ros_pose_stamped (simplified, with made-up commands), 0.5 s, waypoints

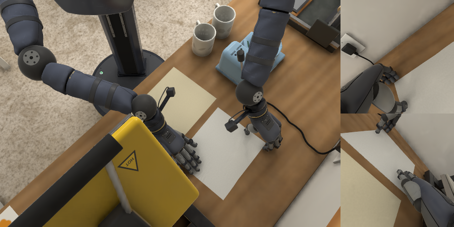R 554 241 -13, 9 -7 -99, 63 77 1, 31, tips 56 104 74, 27 144 96, 4 155 100, -18 145 97, -40 123 85. L 538 520 14, 0 0 -100, -67 -74 0, 58, tips 14 -10 124, 21 -83 125, 4 -83 125, -12 -84 122, -27 -86 110. Camera 760 238 859, -36 0 -93, 2 100 -1
right_pose: {position: {x: 0.5541, y: 0.2407, z: -0.0133}, orientation: {x: 0.336, y: 0.940, z: -0.017, w: 0.056}}
right_gripper: {position: 0.0311}
right_thumb: {thumb_x: 0.0555, thumb_y: 0.1036, thumb_z: 0.0741}
right_index: {index_x: 0.0269, index_y: 0.1444, index_z: 0.0956}
right_middle: {middle_x: 0.0040, middle_y: 0.1550, middle_z: 0.0998}
right_ring: {ring_x: -0.0175, ring_y: 0.1447, ring_z: 0.0973}
right_little: {little_x: -0.0399, little_y: 0.1228, little_z: 0.0852}
left_pose: {position: {x: 0.5379, y: 0.5200, z: 0.0144}, orientation: {x: -0.934, y: 0.358, z: -0.002, w: 0.001}}
left_gripper: {position: 0.0577}
left_thumb: {thumb_x: 0.0144, thumb_y: -0.0101, thumb_z: 0.1242}
left_index: {index_x: 0.0207, index_y: -0.0828, index_z: 0.1252}
left_middle: {middle_x: 0.0035, middle_y: -0.0827, middle_z: 0.1252}
left_ring: {ring_x: -0.0124, ring_y: -0.0839, ring_z: 0.1216}
left_little: {little_x: -0.0275, little_y: -0.0861, little_z: 0.1097}

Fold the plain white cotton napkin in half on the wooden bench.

right_pose: {position: {x: 0.5548, y: 0.2406, z: -0.0148}, orientation: {x: 0.336, y: 0.940, z: -0.021, w: 0.054}}
right_gripper: {position: 0.0281}
right_thumb: {thumb_x: 0.0559, thumb_y: 0.1036, thumb_z: 0.0747}
right_index: {index_x: 0.0265, index_y: 0.1437, index_z: 0.0967}
right_middle: {middle_x: 0.0049, middle_y: 0.1504, middle_z: 0.1051}
right_ring: {ring_x: -0.0174, ring_y: 0.1449, ring_z: 0.0972}
right_little: {little_x: -0.0400, little_y: 0.1228, little_z: 0.0853}
left_pose: {position: {x: 0.5343, y: 0.5185, z: 0.0082}, orientation: {x: -0.934, y: 0.358, z: -0.002, w: 0.001}}
left_gripper: {position: 0.0467}
left_thumb: {thumb_x: 0.0147, thumb_y: -0.0156, thumb_z: 0.1241}
left_index: {index_x: 0.0207, index_y: -0.0758, index_z: 0.1252}
left_middle: {middle_x: 0.0035, middle_y: -0.0772, middle_z: 0.1252}
left_ring: {ring_x: -0.0124, ring_y: -0.0769, ring_z: 0.1216}
left_little: {little_x: -0.0274, little_y: -0.0813, little_z: 0.1087}
